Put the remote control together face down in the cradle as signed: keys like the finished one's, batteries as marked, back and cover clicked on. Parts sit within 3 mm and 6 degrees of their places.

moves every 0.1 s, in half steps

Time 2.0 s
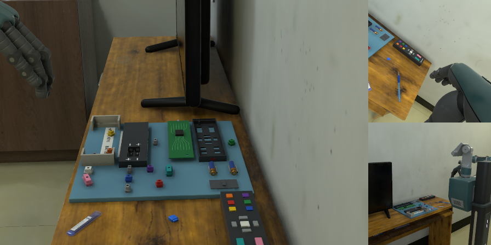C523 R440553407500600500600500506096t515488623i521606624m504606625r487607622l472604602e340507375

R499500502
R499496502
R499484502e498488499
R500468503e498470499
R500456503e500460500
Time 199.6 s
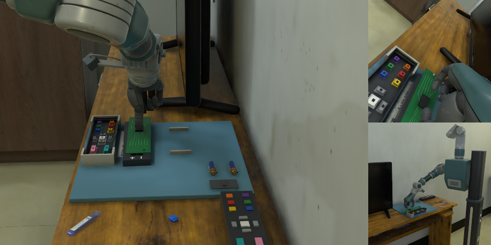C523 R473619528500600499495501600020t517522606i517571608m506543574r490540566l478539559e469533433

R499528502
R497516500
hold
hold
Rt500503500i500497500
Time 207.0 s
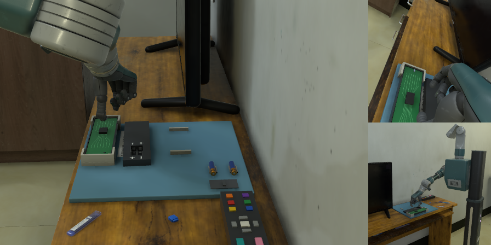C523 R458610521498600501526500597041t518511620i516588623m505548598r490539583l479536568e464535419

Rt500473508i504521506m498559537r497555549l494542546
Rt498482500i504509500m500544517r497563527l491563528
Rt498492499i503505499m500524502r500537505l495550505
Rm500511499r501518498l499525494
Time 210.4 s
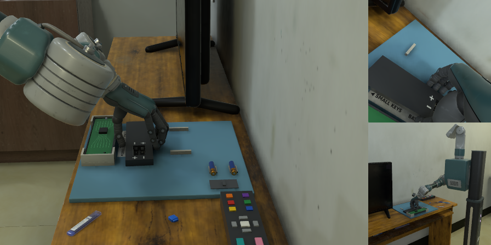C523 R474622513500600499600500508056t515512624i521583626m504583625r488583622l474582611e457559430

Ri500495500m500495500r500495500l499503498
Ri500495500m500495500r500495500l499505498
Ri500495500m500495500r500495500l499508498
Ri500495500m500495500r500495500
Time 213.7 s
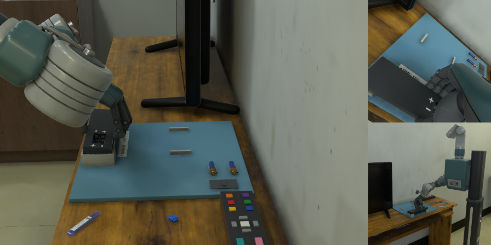C523 R455616514487599500599513507051t515510624i521576625m504576625r487576622l473588610e457561432

R504502501498500496500
R500502500500500490500
R496502502499500484500
R494504501500500483500
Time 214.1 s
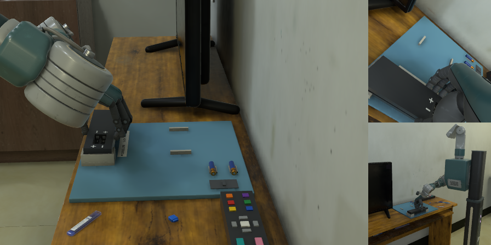C523 R455616514495600500600505507052t515509624i521576625m504576625r487575622l473588610e457561433

R494504501500500486500t500514499
R494502501
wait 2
Rt500507500i500497500m500499500r500499500l500501500
Rt500499500i500499500m500499500r500499500l500499500
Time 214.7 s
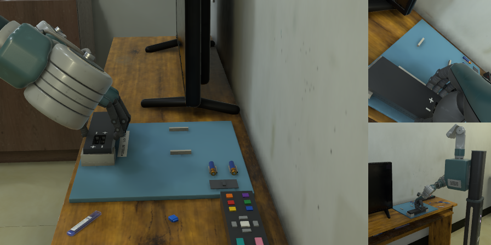C523 R455617514499600500600501507052t515509624i521576625m504576625r487576622l473588610e456562434

Ri500501500m500501500r500501500l500501500
Rt500499500i500502500m500502500r500502500l500502499
Rt500498500i500503500m500503500r500503500
Rt500497500i500503500m500503500r500503500l500503499
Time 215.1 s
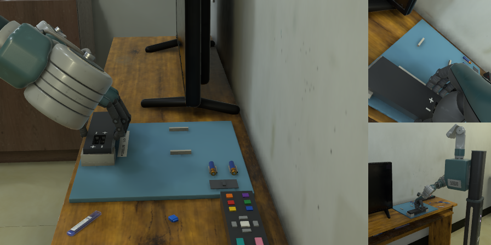C523 R455617514499600500600501507056t516507624i521578625m504578625r487578622l473589609e456562434

Rt500495500i500509500m500509500r500510500l500506498
Rt500498500
Rt500501500l500502499
Rl500499500
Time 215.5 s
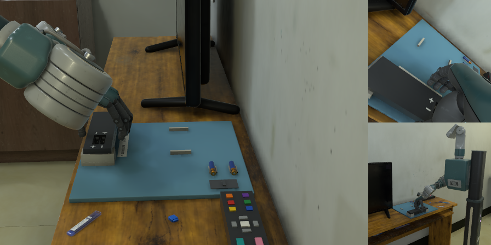C523 R455617514499600500600501507068t516504624i521587626m504587625r487587622l472595607e456562434

R498492503l500498501
R497478505t499501500l500497502
R494472513498502499500l500496502
R490478522497504500500l500497501
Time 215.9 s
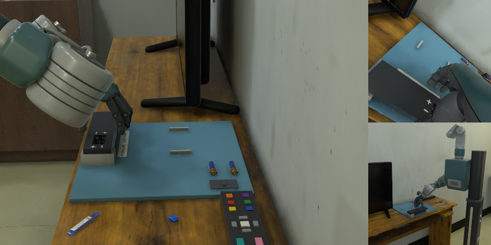C523 R454613515500600500600500506066t515506624i521587625m504587625r487587622l472591609e457562436

R490490522497504500500
R494496513
hold
hold
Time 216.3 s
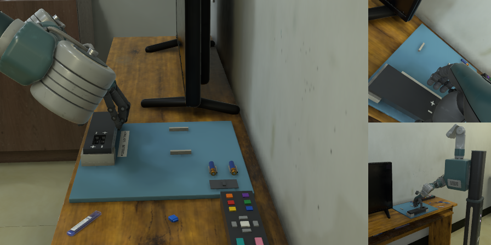C523 R453612518499600499600501504066t515506624i521587625m504587625r487587622l473587610e457563440

hold
hold
Rt500507500i500495500m500494500r500495500l500498499
Rt500512500i500489500m500489500r500489500l500492499
Rt500513500i500488500m500488500r500488500l500491499
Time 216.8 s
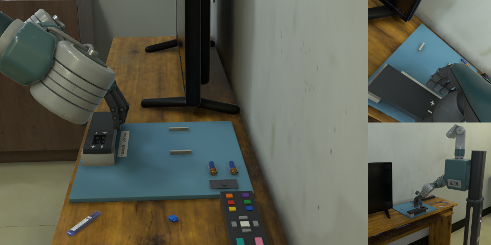C523 R453612518499600499600501504050t515514624i521579626m504579625r487580622l473581609e457563440

Rt500511500i500488500m500488500r500488500l499490500
Rt500509500i500495500m500495500r500495500l499495500
Rt500502500i500494500m500495500r500494500l500495500
Rt500502500l500496500
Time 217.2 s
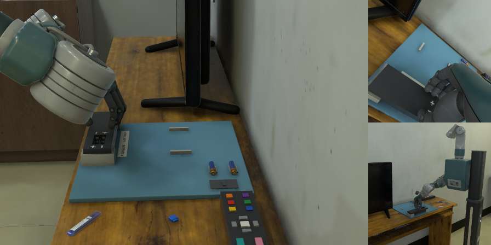C523 R453612518499600499600501504033t515523624i521570626m504570625r487570622l472573609e457563440

Rt500502500m500499500
Rt501516497i500492498m501496499
Rt500501500i500499500m501500500
R499504502t501508498i500496499m500496499
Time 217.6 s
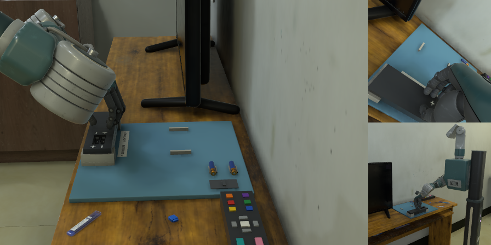C523 R453612518499600499600501504022t515530623i521565625m504568625r487569622l472571609e457563440

R499514502t500494502i500504501m500501501e502500501
R499522502t500496501e500502500
R499522502
R497522500t500496501
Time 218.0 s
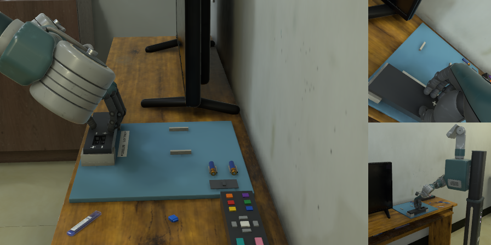C523 R453614518500600500600500504022t515529624i521565625m504567625r487569622l472571609e457563440

Rt500495501i500504501
R496520499i500505501
Rt500494501i501506501m500502501
Ri501507501m500503501
Rt501493501
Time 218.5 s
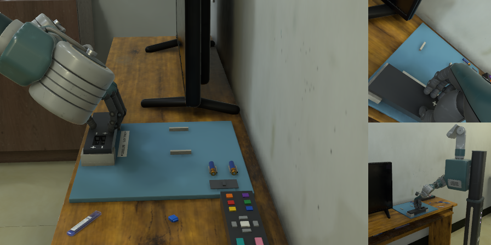C523 R454614518500600500600500504023t515528623i521566624m504567624r487569622l472571609e457563440

Ri501507501
Rt501492502i500508502m499504502
Rt501491502
Ri500508502
Rt501490502i501509502
Rt502489502m500505502
Ri501510502
Rt502488502
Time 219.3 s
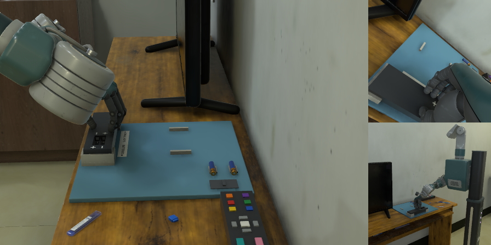C523 R454614518500600500600500504024t515528624i521567625m504567625r487569622l472571609e457563440

Rt502488502m500505502
Rt502488502
Rt502488502
Rt502488502
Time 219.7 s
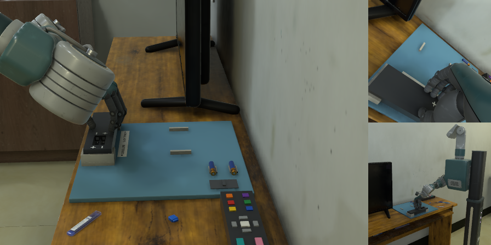C523 R454614518500600500600500504029t515525624i521570626m504569625r487569622l472571609e457563440

hold
hold
Ri500505501
Rt502493501i500504501
R496506499t502494501m500503501
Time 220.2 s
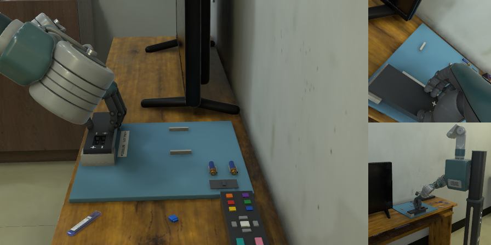C523 R454614518500600500600500504033t515522625i521570626m504569626r487569622l472571609e457563440

R497486498497498500500t502495501i500503501
R512472489498488499500t500502499i500502500
R532466478500474500500t499507498i500497499m500498499
R540476474500466500500t498507499i500496499m500497499e518446432
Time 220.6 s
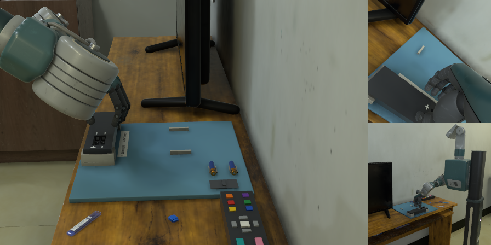C523 R457610516499600499599501513036t516521625i521572626m504571626r487569622l472571609e459559435

R540486477501466498500i500496499m500497499e511450435
R526494487501476498500
hold
hold
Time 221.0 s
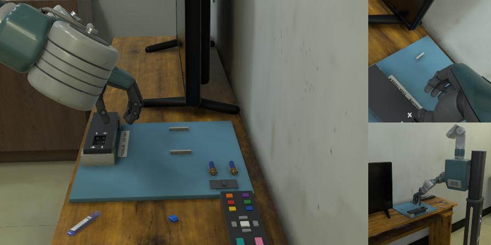C523 R463608513500600499595500530029t515525625i521569625m504569625r487569622l472571609e460552426

hold
hold
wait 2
R500502500
hold
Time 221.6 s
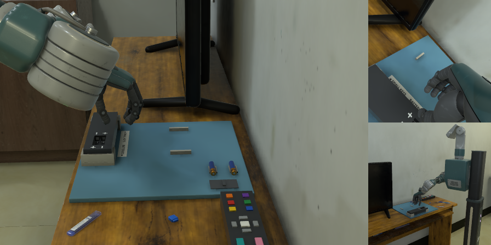C523 R463608513500600499595500530029t515525625i521568625m504569625r487569622l472571609e460552426

hold
R497500500
hold
Ri500501500
Rt500495501i499507502m500494497r500498499
Rt500483501i498520502m501482483r501485490l502491497
Rt500471500i495530500m502477466r502472470l506474484
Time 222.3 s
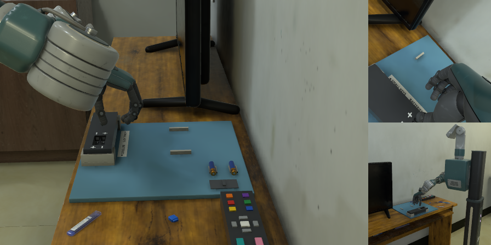C523 R463608513500600499595500530039t515514626i520583628m505555614r488558615l473565607e460552426

Rt500469497i495528496m502482460r503474457l507468465
Rm501495472r501489461l505479459
Rm500499486r500499475l501494472
Rm500499494r500501492l500501485
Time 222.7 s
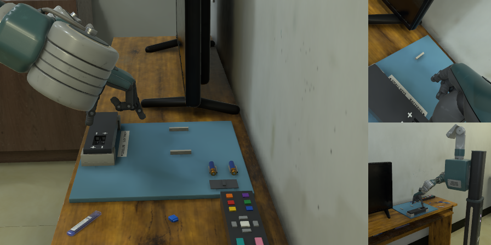C523 R463608513500600499595500530069t515489623i515601625m506544578r490540569l479538565e460552426

Rm500499495r500500498l500502495
Rt501502501i500501500r500501498l500501496
R511500495500490500500t501511501i500495500r500501497
R528502485498476499500t500515501i499490500l500500499
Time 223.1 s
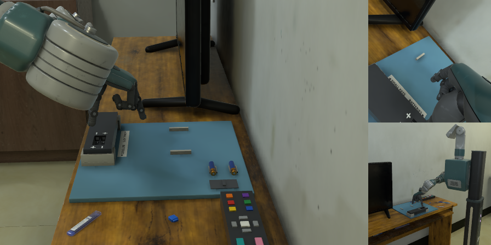C523 R464608512500600499594500534060t516495624i515597626m506543574r490540567l479539560e460551424

R548504473498462499500t500513498i500489497
R561506465499452502500t500510493i500489491
R569504460500446500500t500511486i501488484e488438426
R569504460500442500500t501513492i500491497
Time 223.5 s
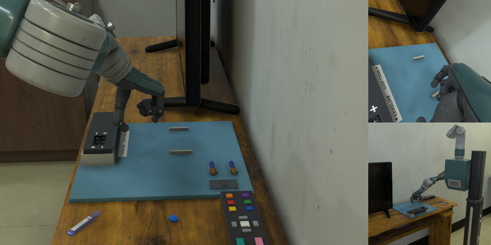C523 R478610504500600498577502564035t516512615i516580613m506543574r490540566l478539560e459542411

R569504460500442500500t501520496i502483496m500500498r500500498l501500498
R569506460502444501500t500501494i500500495m500501500r501500500l501500500
R563504466502448501500t500506496i501494496m500500499r500500499l500500499e508438489
R554502472501456498500t501516493i502486495m500500497r500500497l500501498e515438506
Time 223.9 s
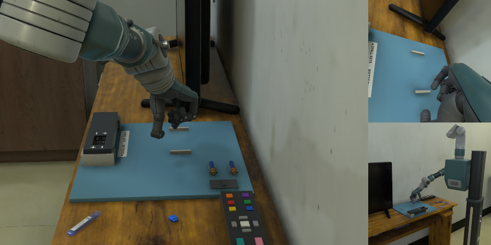C523 R492611496499600498547502588021t516522610i516572611m506543573r490540565l479539559e459529404

R547500474501462498500t499496501i499504500m500500501r500500501l500500501e514456512
R546502473500464500500t500492497i499507496e508488510
R547504474500462500500t499485500i498514499r500500502l500500502e499522504
R546506476500460500500t500493499e493548503
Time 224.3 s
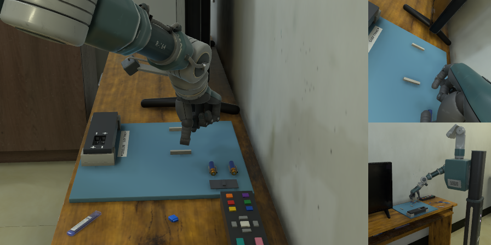C523 R502612491500600498522502597028t516517608i516577609m506544574r490540566l479539560e460525406

R544514475500460500500
R546526473500460500500i500501500
R535532481501468498500
R517536490501482498500
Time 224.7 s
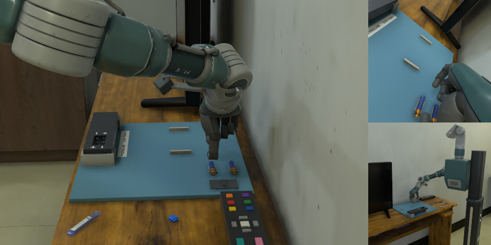C523 R511617486500600499498501600031t516515608i516579609m506544574r490540566l479540560e461536411

R502526497
hold
R500500500
hold
hold
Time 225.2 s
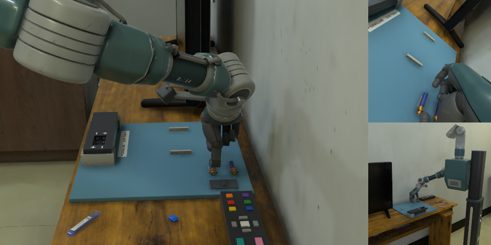C523 R511620486500600499497501600031t516515608i516579609m506544574r490540566l479540560e461538412

R497510500
R497526498
R497534498
R498530499
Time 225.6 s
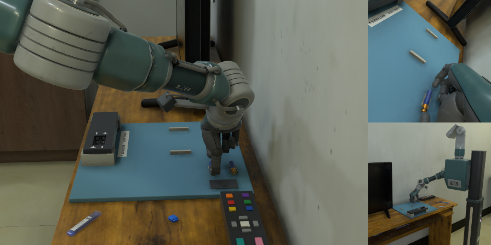C523 R511624485500600498497502600031t516515608i516579609m506544574r490540566l479540560e460541413

R497516500500500500500
R496506502
hold
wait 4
R499496502
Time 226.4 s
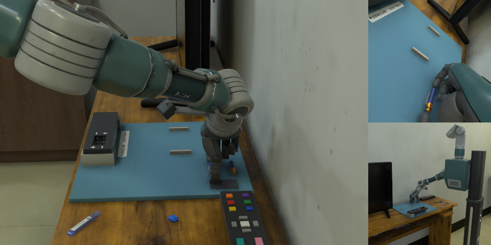C523 R511627485500600499497501600031t516515608i516579609m506544574r490540566l479540560e460542414

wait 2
R497498500
hold
Rt500503499i500497499
R497498500t501504498i501495499
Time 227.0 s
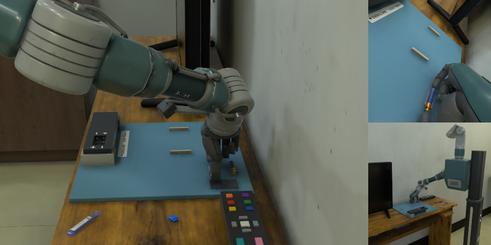C523 R511626485500600499497501600029t516517608i516577608m506544574r490540566l479540560e460542414

hold
Rt501504499i501496499
Rt500502500i500498499m500500499
R496498502t499504500i500496499m500500497r500500497l500500498
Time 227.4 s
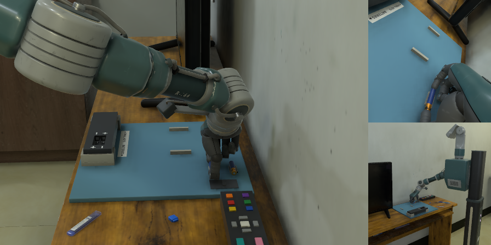C523 R511626485500600499497501600025t517519607i516574607m506544574r490540566l479540560e460542414

Rt500504499i500497499l501500497
R497500500i500496499m500500497r500500497
Rm500500497r500500497l501501498
Rm500500497r500500497l500500498
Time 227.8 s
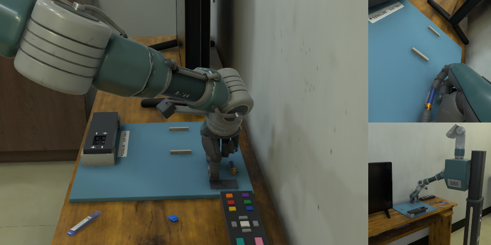C523 R511626485500600499497501600024t516519607i516574607m506544570r490540562l479540556e460542414

R497490500t500504499m500500497r500500497l500500498
R496464502
R491438503m501500497r500501498l500501498e504462481
R469430510500498500500
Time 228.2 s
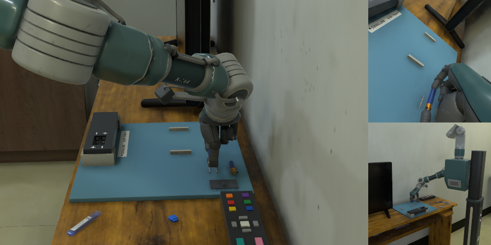C523 R510618486500600499497501600024t516519607i516574607m506544566r491540559l479540554e460538411

R443438516
R416458526m500501499r499501499l500501499
R399476532
R390490535e492478480
